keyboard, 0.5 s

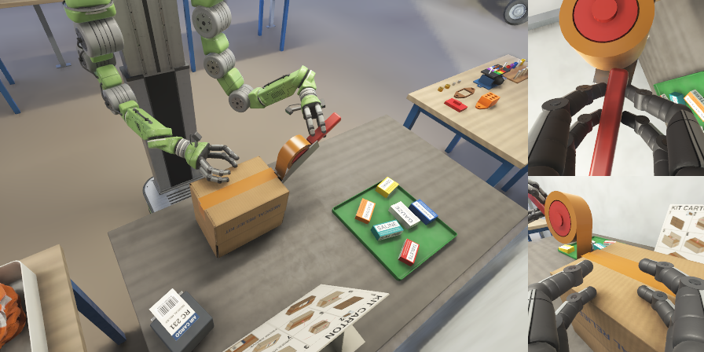R -63 691 664, 93 16 -32, -32 0 -95, 51, tips 18 -33 146, 18 34 146, -18 34 147, -18 -33 147. L 224 620 775, 15 25 -96, 28 91 29, 15, tips 17 15 145, 18 -16 147, -18 -19 148, -18 12 144. Base. Camera 910, 5 73 68, 100 -7 0

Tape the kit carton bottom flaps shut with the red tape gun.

R> ring 0 -2 0 L> a30 r30 s20 i7 l12 x15 index -1 1 -1 middle -1 0 -1 ring -1 1 1
